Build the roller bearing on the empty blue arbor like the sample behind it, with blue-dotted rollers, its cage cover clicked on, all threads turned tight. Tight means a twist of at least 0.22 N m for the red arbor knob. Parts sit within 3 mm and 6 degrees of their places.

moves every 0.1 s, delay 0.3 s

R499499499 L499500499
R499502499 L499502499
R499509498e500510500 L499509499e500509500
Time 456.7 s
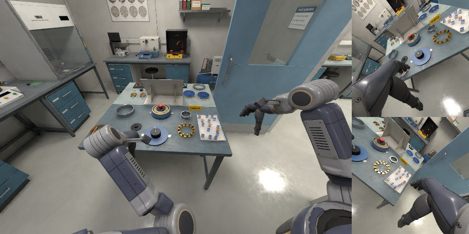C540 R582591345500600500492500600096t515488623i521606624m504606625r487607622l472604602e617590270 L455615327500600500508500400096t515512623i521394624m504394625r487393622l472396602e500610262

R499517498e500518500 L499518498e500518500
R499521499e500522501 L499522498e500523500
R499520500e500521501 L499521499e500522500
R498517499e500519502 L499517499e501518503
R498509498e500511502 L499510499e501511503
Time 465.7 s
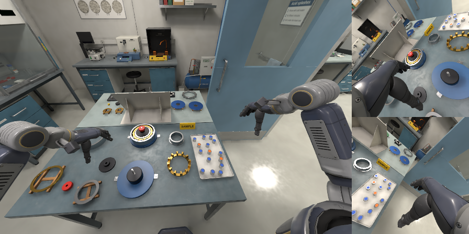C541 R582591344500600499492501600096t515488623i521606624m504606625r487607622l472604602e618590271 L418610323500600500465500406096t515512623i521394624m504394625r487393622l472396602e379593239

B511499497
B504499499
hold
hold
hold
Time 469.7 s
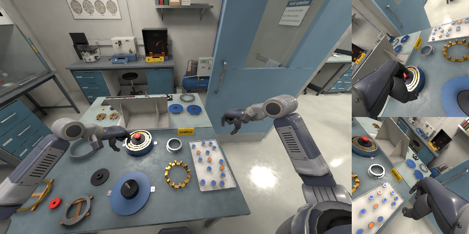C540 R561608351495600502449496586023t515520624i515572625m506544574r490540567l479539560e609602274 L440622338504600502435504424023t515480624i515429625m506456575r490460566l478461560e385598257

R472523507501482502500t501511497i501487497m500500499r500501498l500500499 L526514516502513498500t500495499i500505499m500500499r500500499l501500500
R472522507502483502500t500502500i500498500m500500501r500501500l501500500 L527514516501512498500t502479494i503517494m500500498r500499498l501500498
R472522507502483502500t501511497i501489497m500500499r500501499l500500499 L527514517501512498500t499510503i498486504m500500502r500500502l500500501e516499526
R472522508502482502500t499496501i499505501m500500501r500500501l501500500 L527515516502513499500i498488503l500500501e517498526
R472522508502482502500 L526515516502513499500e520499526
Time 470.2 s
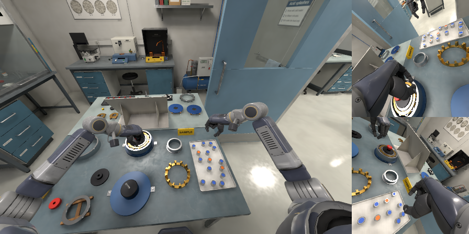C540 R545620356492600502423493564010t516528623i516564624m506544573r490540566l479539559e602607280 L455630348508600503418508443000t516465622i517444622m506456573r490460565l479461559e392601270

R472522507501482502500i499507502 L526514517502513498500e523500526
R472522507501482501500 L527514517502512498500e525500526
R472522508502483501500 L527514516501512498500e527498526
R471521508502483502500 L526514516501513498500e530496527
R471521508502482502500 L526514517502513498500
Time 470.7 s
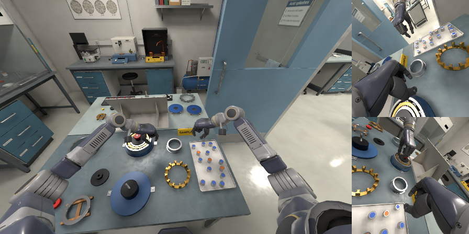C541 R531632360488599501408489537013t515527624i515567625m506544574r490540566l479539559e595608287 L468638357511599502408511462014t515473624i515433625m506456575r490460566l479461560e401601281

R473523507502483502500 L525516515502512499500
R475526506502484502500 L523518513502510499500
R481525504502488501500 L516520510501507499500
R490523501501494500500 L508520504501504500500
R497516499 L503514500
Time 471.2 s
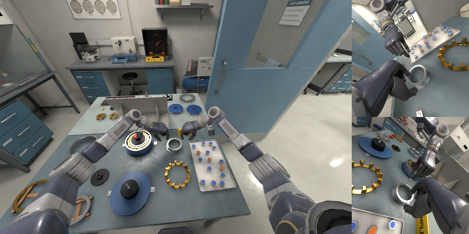C541 R514646365485599499401485501015t515526624i515568626m506544574r490540566l479539559e579605300 L484647367515599501402515487015t515474624i515432625m506456575r490460566l479461560e421598297

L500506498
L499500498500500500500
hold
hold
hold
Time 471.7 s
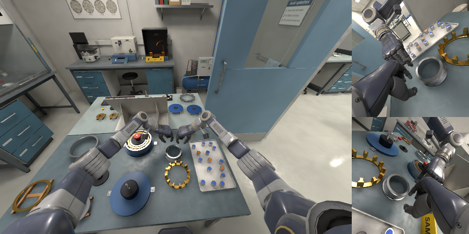C541 R510655366485599499401485493015t515526624i515568626m506544574r490540566l479539559e574605302 L488655369515599501401515493015t515474624i515432625m506456575r490460566l479461560e427599299

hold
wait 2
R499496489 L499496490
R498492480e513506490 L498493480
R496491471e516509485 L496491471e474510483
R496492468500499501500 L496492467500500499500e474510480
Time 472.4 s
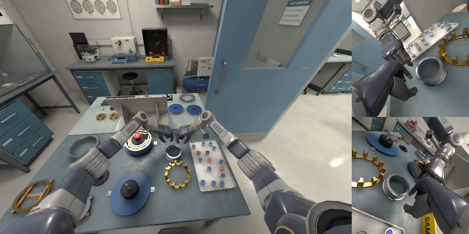C541 R510654364485599499401485493015t515526624i515568626m506544574r490540566l479539559e575606300 L487654368515599501401515493015t515474624i515432625m506456575r490460566l479461560e425599298

R497501476 L497501475500500499500
R499509488500500500500 L499510487
R500509496 L500509496
hold
hold
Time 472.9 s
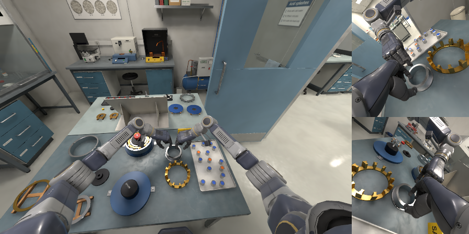C540 R509654353484599499402484493015t515526624i515568626m506544574r490540566l479539559e581612293 L486654356516599502402516493015t515474624i515432625m506456575r490460566l479461560e415605290

hold
hold
hold
R500507499 L500507499
R500515499t500504500i500495500 L500514499t500495500i500503500
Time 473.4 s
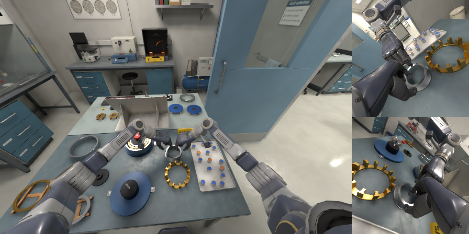C541 R509655352484599499402484493015t515526624i515568626m506544574r490540566l479539559e581612293 L486655356516599501402516493015t515474624i515432625m506456575r490460566l479461560e415605289

R500517499t500505500 L500516499i500504500
R500513499i500494500 L500513499t500495500i500504500
R500507498t500504500i500494500 L500507498t500496500i500504500
R500502498t500503500i500494500 L500502498t500496500i501504500
Rt500503500i501494500 Lt500496500i501504500
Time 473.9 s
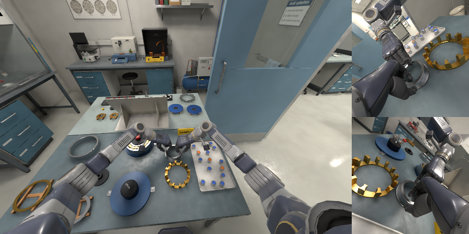C541 R509661352484599499402484493008t515530624i515563626m506544574r490540566l479539559e580614292 L486661356516599501402516493009t515470624i515436625m506456574r490460566l479461560e417608288

Rt500503500i501494500 Lt500496500i501504500
Rt500504500i500499499 Lt500496500i500504500
Ri500499499 Lt500495500i500504500
Rt500504500 L500499499t500501500i500504500
Rt501510497i503485496m500500499r500500499l500500499 Lt500494498i501506498r500500499
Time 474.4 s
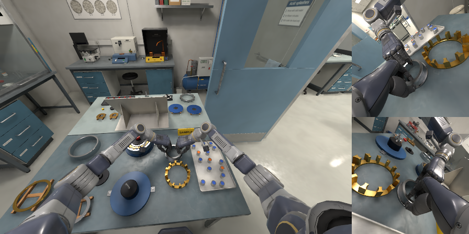C541 R508662352484599499402484493001t515534624i516557626m506544574r490540566l479539559e580615291 L486662355516599501402516493001t515465625i516441625m506456575r490460566l479461560e418608288

Rt502521491i505473489m500500497r500500497l500500498 Lt502481492i503517492m500500497r500500497l500500498
Rt504530485i507464481l500500497 Lt503469486i505527486l501500497
Rm500500497r500500497 Lt504467484i506530484m500500497r500500497
R500498499t503530485i507466481m500500497r500500497l501501497 L500497499t504469485m500500497r500500497l501499497
R500491499m500500497r500500497 L500490499m500500497r500500497
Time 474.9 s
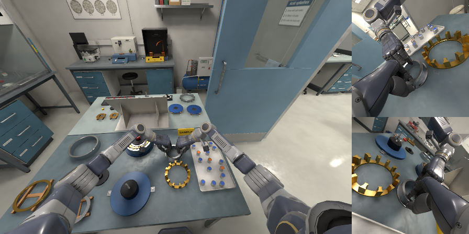C541 R508662352484599499402484493000t516537624i516555626m506544572r490540564l479539558e579614291 L486662355516599501402516493000t515462624i516444625m506456572r490460564l479461558e418608288

R500482498m500500497r500500497l501501498 L500481499m500500497r500500497l500500498
R497471495m500500497r500500497l500500498 L497470496m500500497r500500497l500500498e489489502
R492464490 L492463491
R482467480t503531485m500500497r500501497l500500498e504496502 L482467481m500500497r500499497l500499498
R473477471e501501499 L473477471
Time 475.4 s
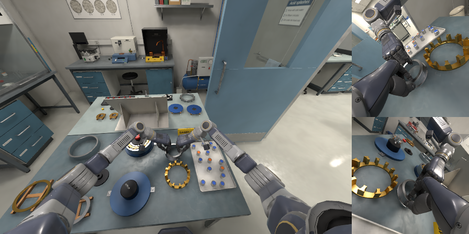C541 R508655351484599499402484493000t516537624i516555626m506544568r490540560l479540554e581613291 L485655354516599501402516493000t515462624i516444625m506456568r490460560l479460555e415606288

R469483467m500500497l500501498e497504497 L468483467m500500497l500499498
R468484466e495504498 L467484466
R468484466m500501498r500501499l500501499e494503500 L468484466m500499497r500499499
R469485466e492502503 L469485467
R469484467e491501504 L469485467
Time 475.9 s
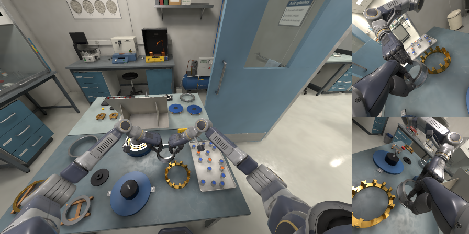C541 R496644340484599499401484493000t516537624i516555626m506544564r490541557l479540552e582614291 L474644343516599502402516493000t515462624i516444625m506456565r490459557l478459552e404606279

R469484467r499502499l500501500e489500506 L469484467r499499499l500499499
R469484466e487499508 L469484466
R469484466e485498510 L469484466
R469484466e482497511 L469484467
R470484467e480496512 L469484467
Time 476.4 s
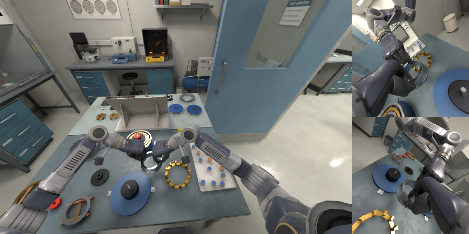C541 R477635320485599499401485493000t516537624i516555626m506545563r490543556l478542551e576615293 L455635323516599502402516493000t515462624i516444625m506455563r490458556l478458551e392609256

R470485467e478495512 L469485467
R471489468e477495511 L471489468
R478504475e483502502 L478503475
R487519484e492509493 L486519484
R495527493e500512488 L495527493
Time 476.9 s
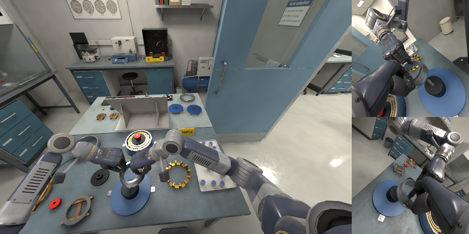C540 R462629304485599499401485493000t516537624i516555626m506545563r490543556l478542551e567613299 L439629308516599502402516493000t515462624i516444625m506455563r490458556l478458551e389608241

R500529497e504513487 L500529498
R502526499e505511488 L502526499
R502522499e504508490 L501521499
R501512499e502504494 L501511498t506469485r500499500
Re501501499
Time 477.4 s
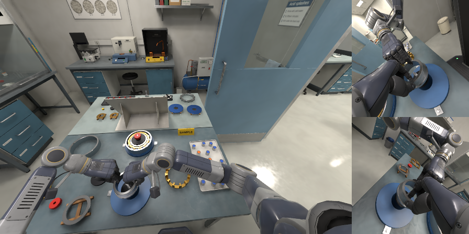C541 R456642299485599499401484493000t516537624i516555626m506545563r490543556l478542551e563618294 L434642302516599501402516493000t515462624i516444625m506455563r490458556l478458551e393614230

L501498499
hold
hold
hold
R502498498
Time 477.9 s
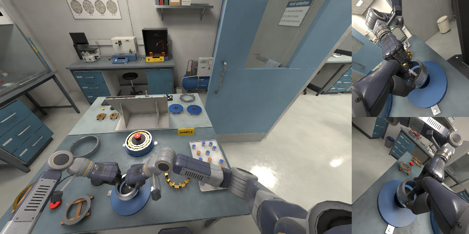C540 R456646299484599499401484493000t516537624i516555626m506545563r490543556l478542551e564619293 L434646302516599501402516493000t515462624i516444625m506455563r490457556l478458551e395615229

L502498499
hold
hold
hold
R501503498 L501502499
R501508498 L500507499
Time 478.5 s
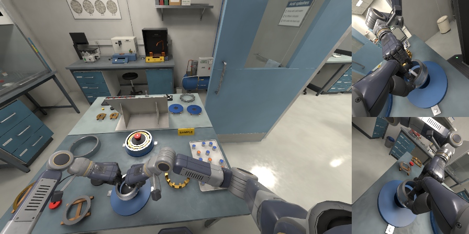C540 R456646299485599499401484493000t516537624i516555626m506545563r490543556l478542551e564620293 L434646302516599501401516493000t515462624i516444625m506455563r490457556l478458551e395615229

R501511499 L500510499
R501510499 L501510499
R502510499 L501510499
R502509499 L501509499
R501505498 L501504499
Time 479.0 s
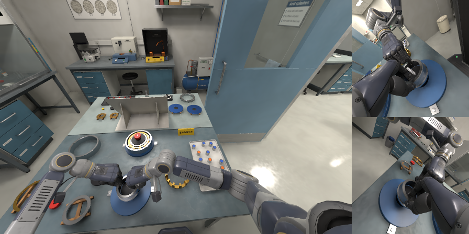C540 R456650299484599499401484493000t516537624i516555626m506545563r490543556l478542551e564621291 L433650302516599501402516493000t515462624i516444625m506455563r490457556l478458551e396616229

hold
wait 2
Rt500517494i503482493 L501499499t503484494i503516493
Rt499500500i500499500 L501498499t501500500i500501500
Rt500498500i500501500 Lt500501500i500499500
Rt500498500i500502500 Lt500502500i499497500
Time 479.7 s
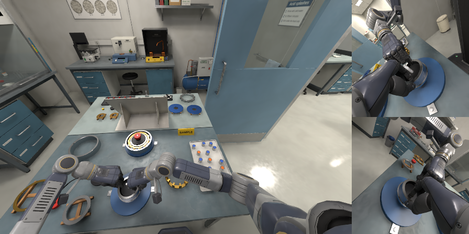C540 R456654299484599499401484493000t516537624i516555626m506545563r490543556l478542551e564622289 L434654302516599501402516493000t515462624i516444625m506455563r490457556l478458551e397617228

Rt500496500i499506500m500500501r500499501l500500501 Lt500504500i499496500m500500501
Rt500492500i499511500m500498504r500498504l501498503 Lt500509500i499492500m500500502r500502503l500501501
R501500500t500494500m500499504r500499503l501497504 Lm500502507r500502506l501502505
R501498500m500499507r500498506l500499503 L501498499m500502508r500501505l500502504
R501490499m500500504r500500504l500499502 L501491499m500500505r500500503l501502506e494495501
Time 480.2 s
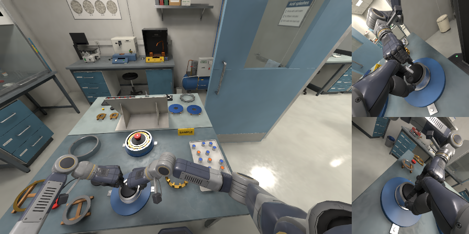C540 R456653299484599499402484493002t515534624i516557626m506545563r490543556l478542551e564622289 L433653302516599501402516493001t515464624i516441625m507455563r490457556l478458551e397617229

R501481499r500500504l500500502 L501481499m500499504r500500502
R501472499m500500502r500500503 L501472499m500500502r500500502l501501504
R501468499m500500502r500500502l501500502 L502468499m500501504r500500502
R501472499m500500502r500500502e498488514 L501472499m500500502r500500502
R501479499m500500502r500500502l501500502 L501480499r500500502
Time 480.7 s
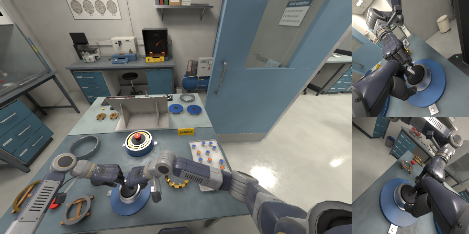C540 R456649299484599499402484493012t515528624i515567626m506544570r490541563l478540556e564621291 L433649302516599501402516493011t515472624i515435625m507456570r490459562l478461557e395615229

R501488500m500500502 L501489499
Rm500500502r500499501l500500502 Lm499500501
Lr500501501
hold
hold
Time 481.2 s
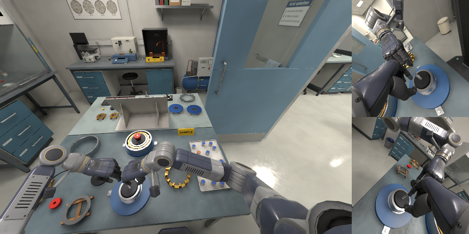C540 R456637299484599499401484493012t515528624i515567626m506543573r490541566l479539559e562616297 L433637302516599501402516493011t515472624i515435625m507456574r490459565l479461559e392612231

B497507500
B491518500
R499500497 B485530499
B480540499
B477549500
B474554500
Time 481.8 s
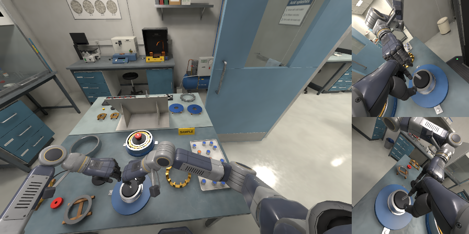C541 R455637298484599499402484493012t515528624i515567626m507543574r490540566l478539560e560616295 L433637302515599501401515493011t515472624i515435625m506456574r490460566l479461559e390612230

B474555499
B475552499
B477547499
B480540499
B485531500
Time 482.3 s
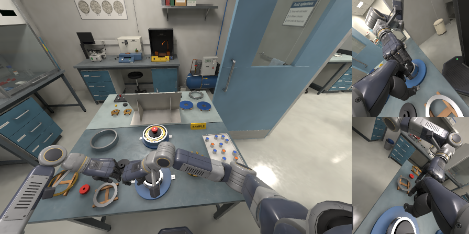C540 R456637299485599499401485493012t515528624i515567626m507543574r490540566l478539560e560616295 L434637302516599501402516493011t515472624i515435625m506456574r490460566l479461559e390612230

B491519500
hold
hold
hold
hold
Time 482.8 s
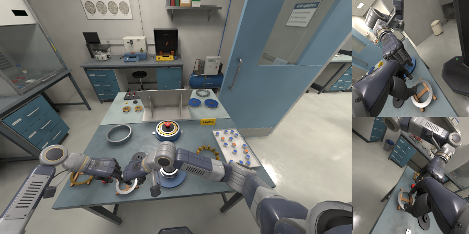C540 R457637299485599499401485493012t515528624i515567626m507543574r490540566l478539560e564616298 L435637303516599501402516493011t515472624i515435625m506456574r490460566l479461559e393612233

hold
R497499497
hold
hold
hold
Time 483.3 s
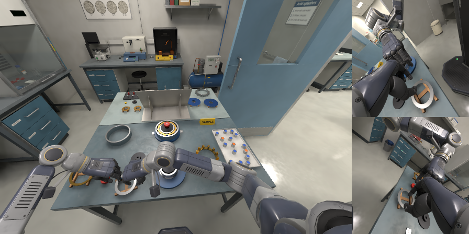C540 R456637299484599499402484493012t515528624i515567626m507543574r490540566l478539560e562616296 L433637302516599501401516493011t515472624i515435625m506456574r490460566l479461559e391612231

hold
R507500501500504501500t500503500i500496499 L511499504499498500500t500497500i500503500
R514501503499509502500t500507499i501491498r500500499l501500499 L521500510498497500500t500493499i500506499m500500499
R521502506498513503500t500502500i500496500l501500500 L528500515497496499500t500498500i500502500m501500500
R527502508498516503500t500508498i501492498m500500499l500500499 L532499516496495499500t500492498i501508498m500500499r500500499
